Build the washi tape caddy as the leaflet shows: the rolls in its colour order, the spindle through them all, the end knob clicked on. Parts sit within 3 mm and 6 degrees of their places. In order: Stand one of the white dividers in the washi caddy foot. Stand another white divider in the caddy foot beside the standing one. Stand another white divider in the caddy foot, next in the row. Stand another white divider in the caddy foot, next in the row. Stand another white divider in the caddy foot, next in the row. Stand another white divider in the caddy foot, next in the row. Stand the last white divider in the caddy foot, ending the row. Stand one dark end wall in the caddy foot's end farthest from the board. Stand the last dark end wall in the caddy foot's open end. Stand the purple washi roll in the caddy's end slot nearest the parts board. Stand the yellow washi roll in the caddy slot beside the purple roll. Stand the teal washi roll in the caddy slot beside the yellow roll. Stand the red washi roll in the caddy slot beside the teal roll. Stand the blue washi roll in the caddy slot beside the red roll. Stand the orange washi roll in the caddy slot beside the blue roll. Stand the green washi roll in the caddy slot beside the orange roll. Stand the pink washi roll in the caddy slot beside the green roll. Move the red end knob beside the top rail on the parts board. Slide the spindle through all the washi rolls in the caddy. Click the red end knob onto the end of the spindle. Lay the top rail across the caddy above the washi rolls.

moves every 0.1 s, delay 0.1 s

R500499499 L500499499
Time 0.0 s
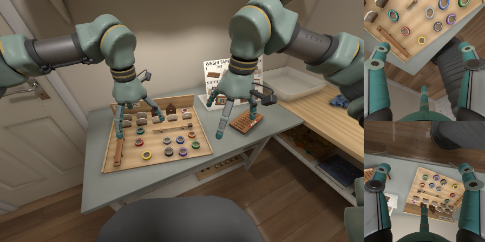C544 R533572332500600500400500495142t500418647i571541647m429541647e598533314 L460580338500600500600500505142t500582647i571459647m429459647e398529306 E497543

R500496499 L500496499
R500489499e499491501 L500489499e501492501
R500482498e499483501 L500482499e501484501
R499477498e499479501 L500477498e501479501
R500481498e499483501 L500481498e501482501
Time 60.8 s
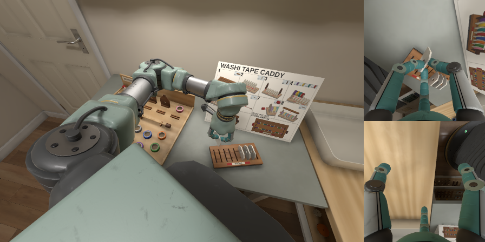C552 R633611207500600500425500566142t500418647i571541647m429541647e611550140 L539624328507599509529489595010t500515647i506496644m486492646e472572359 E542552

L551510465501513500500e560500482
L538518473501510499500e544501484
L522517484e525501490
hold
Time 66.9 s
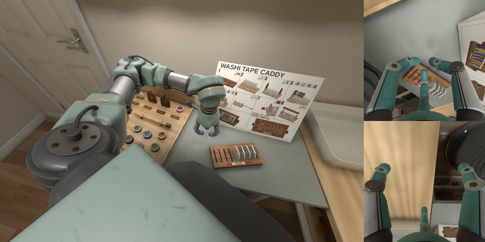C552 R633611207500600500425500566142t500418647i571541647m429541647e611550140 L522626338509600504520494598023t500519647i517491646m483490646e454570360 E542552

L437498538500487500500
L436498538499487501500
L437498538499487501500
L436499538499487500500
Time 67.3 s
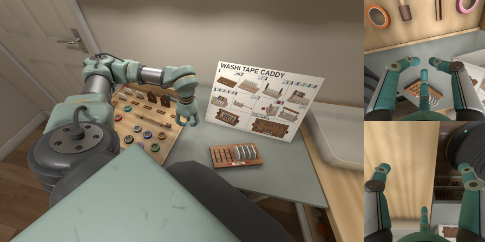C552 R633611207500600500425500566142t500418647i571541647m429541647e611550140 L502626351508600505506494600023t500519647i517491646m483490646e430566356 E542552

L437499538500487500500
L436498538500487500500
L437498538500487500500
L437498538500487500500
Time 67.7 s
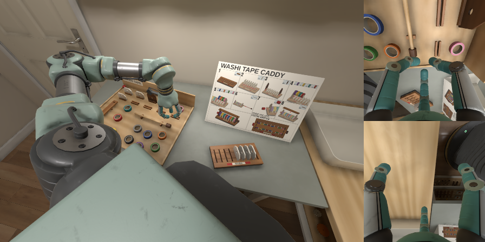C552 R633611207500600500425500566142t500418647i571541647m429541647e612550140 L482626363507600505491495600023t500519647i517491646m483490646e411560348 E542552

L437498539500487500500
L437498538500487501500
L437498538500487501500
L437498538500487500500
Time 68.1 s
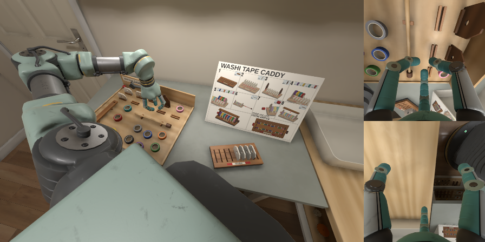C552 R633611207500600500425500566142t500418647i571541647m429541647e612550140 L462626375506600506477496597023t500519647i517491646m483490646e399554339 E542552

L436498538500487500500
L436498538500486500500
L437498538500486500500
L437498538500487500500
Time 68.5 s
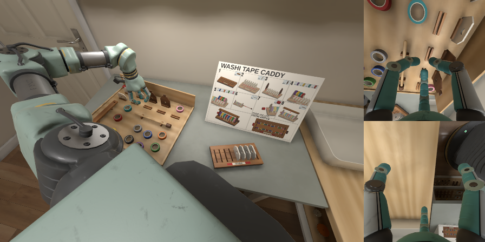C552 R633611207500600500425500566142t500418647i571541647m429541647e612550140 L442626388505600506463497593023t500519647i517491646m483490646e394550334 E542552

L437497538500487501500
L437498537500487501500
L439499536500487501500
L446504532500489500500
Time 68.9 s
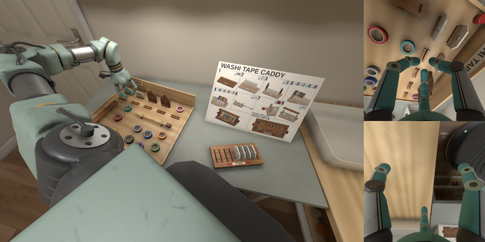C552 R633611207500600500425500566142t500418647i571541647m429541647e612550140 L422625400504600506450497586023t500519647i517491646m483490646e393550333 E542552

L456508526500491500500
L471508516
hold
L494501502501498501500
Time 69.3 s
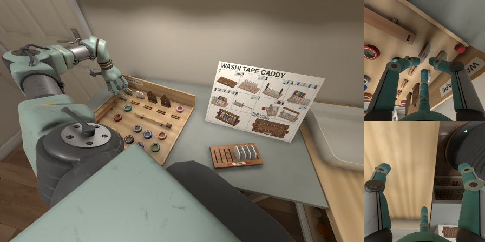C552 R633610207500600500425500566142t500418647i571541647m429541647e612550140 L409628408504600505442498581023t500519647i517491646m483490646e397553336 E542552

hold
hold
hold
L500510499
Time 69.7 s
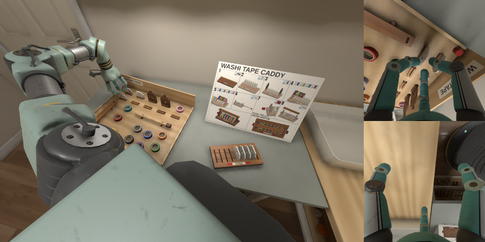C552 R633611207500600500425500566142t500418647i571541647m429541647e612550140 L408628409503600506441497581023t500519647i517491646m483490646e397553337 E542552

L500520499501499501500
L500520499
hold
hold
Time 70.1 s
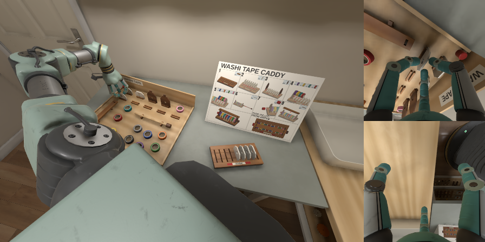C552 R633610207500600500425500566142t500418647i571541647m429541647e612550140 L408634409502600507440496580023t500519647i517491646m483490646e398554338 E542552

hold
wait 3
L501499498
L502498498
hold
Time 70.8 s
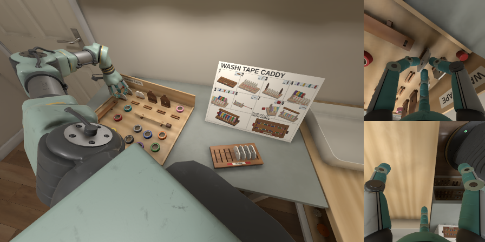C552 R633610207500600500425500566142t500418647i571541647m429541647e612550140 L408634409502600507440496580023t500519647i517491646m483490646e398555338 E542552

hold
hold
hold
Lt500496500i493504499m504502500
hold
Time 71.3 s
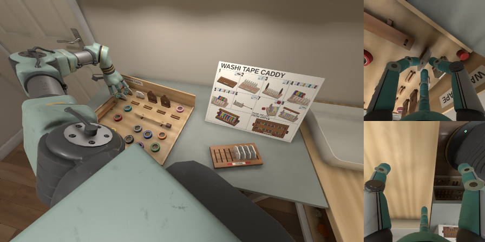C552 R633610207500600500425500566142t500418647i571541647m429541647e612550140 L408634408502600507440496580022t500519647i517491646m483490646e398555338 E542552

Li493504498
Li492504497
Li492504497
Li492504497
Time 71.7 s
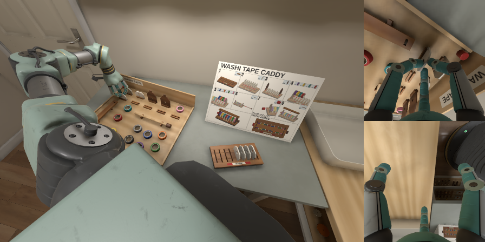C552 R633610207500600500425500566142t500418647i571541647m429541647e612550140 L408634408502600507440496580011t500516647i509495645m486492647e398555338 E542552

Li492504496
Li491505495m502500500
Lt500498499i490505494m503500500
Lm504500500
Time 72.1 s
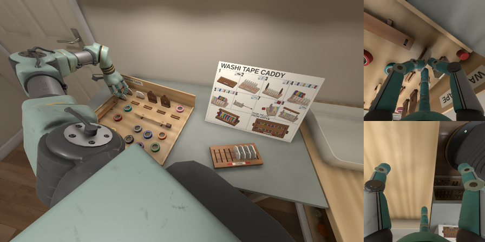C552 R633610207500600500425500566142t500418647i571541647m429541647e612550140 L408634408502600507440496580011t500516647i507496645m486493647e398555338 E542552

Lt500497498
Lt500496498i490505494m505499499
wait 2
L503487496500501500500
L509477493500502500500
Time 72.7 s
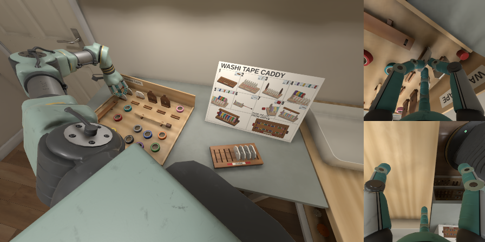C552 R633610207500600500425500566142t500418647i571541647m429541647e612550140 L408634408502600507440496580010t500516646i506496644m486493648e398555338 E542552

L524473483500505500500
L540477472501509500500
L554485463501512500500
L560490459501513500500
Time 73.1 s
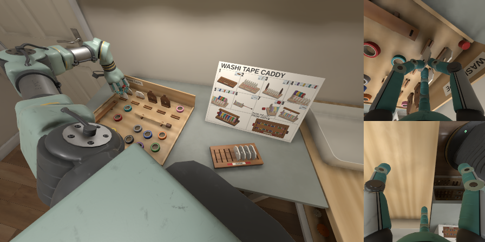C552 R633610207500600500425500566142t500418647i571541647m429541647e612550140 L415628404502600507444496583009t500515646i506496644m486493648e395551334 E542552

L562494457501514500500
L563495457501514500500
L563495457501514500500
L563495457500514500500
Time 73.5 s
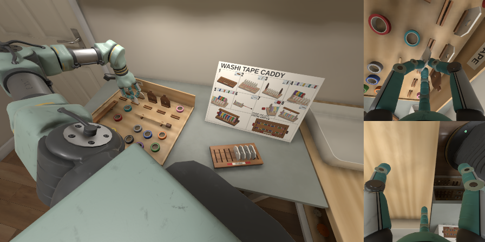C552 R633611207500600500425500566142t500418647i571541647m429541647e612550140 L434625392503600508457494590009t500515646i506496644m486493648e392548332 E542552

L562495457500514500500
L562495458500514500500
L562495458501514500500
L563495458501514500500
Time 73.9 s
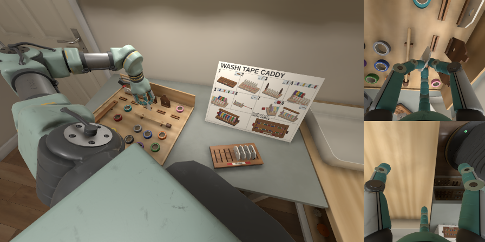C552 R633611207500600500425500566142t500418647i571541647m429541647e612550140 L454624379504600508472493596009t500515646i506496644m486493648e395551335 E542552

L562495458501514500500
L563495458501514500500e538524529
L562495457501514500500
L562495458501514500500
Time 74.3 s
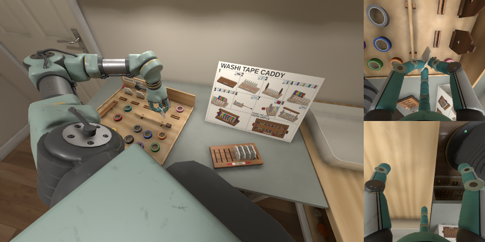C552 R633611207500600500425500566142t500418647i571541647m429541647e612550140 L475623365505600509487492599009t500515646i506496644m486493648e404558343 E542552

L562495458501514500500
L562495458501514500500
L562495457501514500500
L562495457501514500500
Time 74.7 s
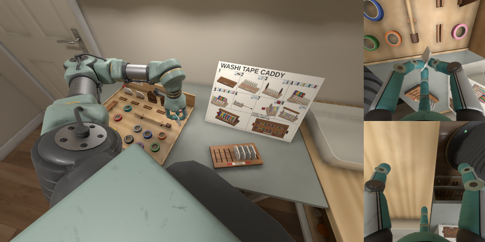C552 R633611207500600500425500566142t500418647i571541647m429541647e612550140 L495622352506599509502491600009t500515646i506496644m486493648e422566353 E542552

L562495458501514500500
L562495458500514500500
L562495458500514500500
L562495458501513500500
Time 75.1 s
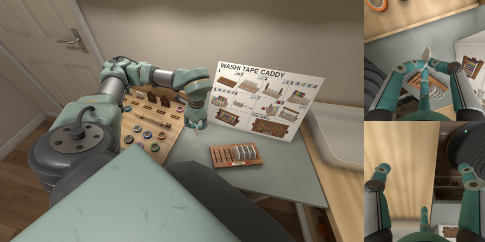C552 R633611207500600500425500566142t500418647i571541647m429541647e611550140 L515621339507599509518490598009t500515646i506496644m486493648e446571359 E542552

L562495458501513500500
L561496458501514500500
L561500458501514500500e580491486
L557506460501513500500
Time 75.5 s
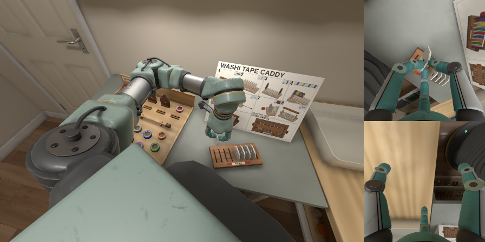C552 R633611207500600500425500566142t500418647i571541647m429541647e611550140 L535620326508599509532489594009t500515646i506496644m486493648e473571359 E542552

L541520471501509499500
L522533484e524511489
L507530494500502499500e507510495
hold
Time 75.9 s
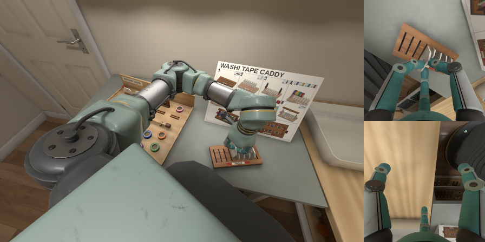C552 R632611207500600500425500566142t500418647i571541647m429541647e610550140 L550625316508599509543488590009t500515646i506496644m486493648e491571355 E542552

L498506500
hold
hold
hold
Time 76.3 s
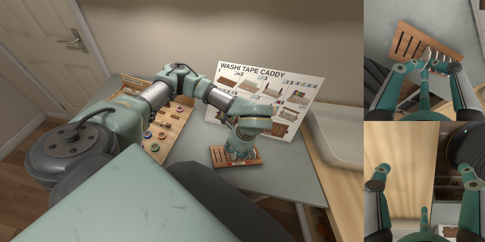C552 R632610207500600500425500566142t500418647i571541647m429541647e611550140 L551629315509599509543488589009t500515646i506496644m486493648e492572354 E542552

L499499500
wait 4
L498499500
hold
hold
L498499501500501500500
L499499501500502499500
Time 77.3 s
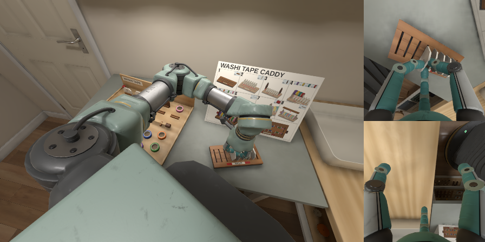C552 R632611207500600500425500566142t500418647i571541647m429541647e611550140 L551630316509599509543488589009t500515646i506496644m486493648e491573355 E542552

L499499502500503499500
L499500501
L498501500
L498502500
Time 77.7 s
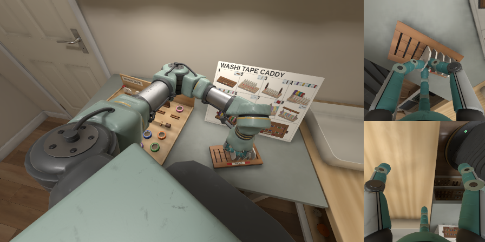C552 R632610207500600500425500566142t500418647i571541647m429541647e611550140 L551630316510599509545488588009t500515646i506496644m486493648e490573355 E542552

L499503500
L499503500
L499503500
L498502499499500500500
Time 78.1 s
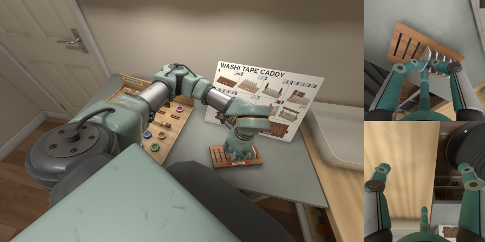C552 R632610207500600500425500566142t500418647i571541647m429541647e611550140 L551631316510599509546488588009t500515646i506496644m486493648e490573355 E542552

L498502499498500500500
L498503500496500499500
L497504502494500497500
L497504503493500497500t500500501i492505495m501498498
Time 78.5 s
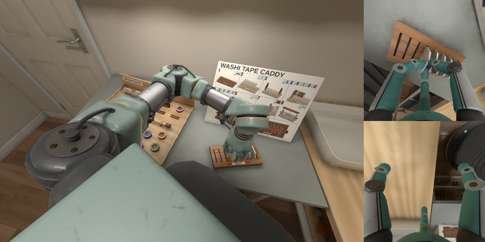C552 R632611207500600500425500566142t500418647i571541647m429541647e611550140 L551631316510599506546490588009t500516646i506497644m486494647e489574355 E542552

L499499500500500500500m500496499
Lm501494499
Lt500498500i493505496m504493499
Lt500496498m506494498
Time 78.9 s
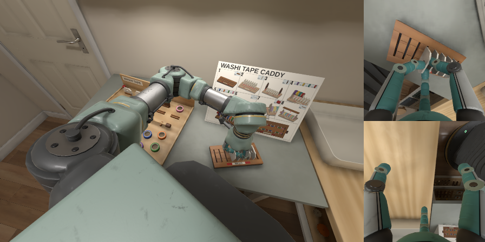C552 R633610207500600500425500566142t500418647i571541647m429541647e611550140 L551632316511599505546491589011t500517648i505497643m484492647e488575355 E542552

L498498499501500500500t500495497m508495498
hold
hold
L499496500
